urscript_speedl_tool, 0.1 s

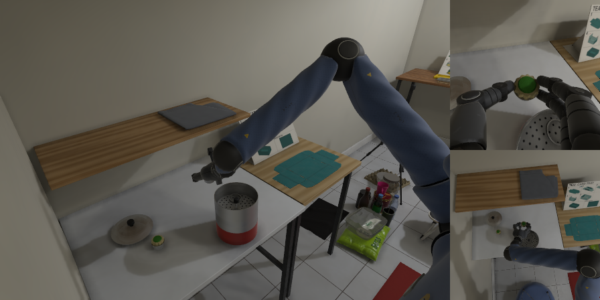R -86 619 894, -27 63 73, 94 0 35, 41, tips 0 -32 176, 15 31 177, -15 33 178. Base. Camera 851, -2 49 87, 100 3 0

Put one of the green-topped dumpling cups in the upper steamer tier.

speedl(in_tool([-0.052, 0.191, -0.109, -0.45, 0.01, 0.36]), a=5)
rq_move(210)
set_thumb([0.000, 0.000, 0.000])
set_index([0.000, 0.000, 0.000])
set_middle([0.000, 0.000, 0.000])
set_base([0.000, 0.000, 0.00])
